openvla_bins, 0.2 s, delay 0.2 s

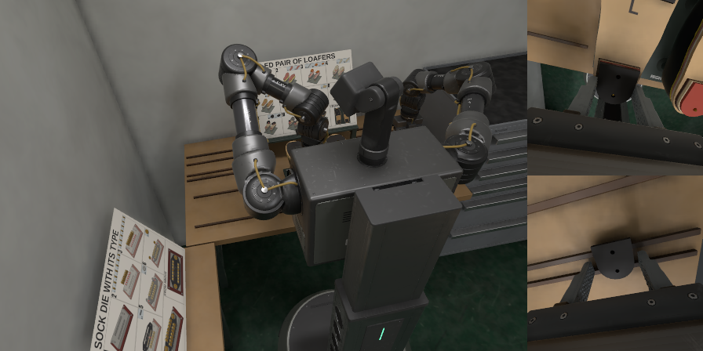R 599 -154 1584, 7 71 70, 98 -17 7, 64. L 162 0 1244, 7 71 70, 98 -17 7, 51. Base. Camera 1057, -7 -71 -70

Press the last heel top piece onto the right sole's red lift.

128 128 128 129 128 128 90 128 127 127 128 128 128 91 128 128 128
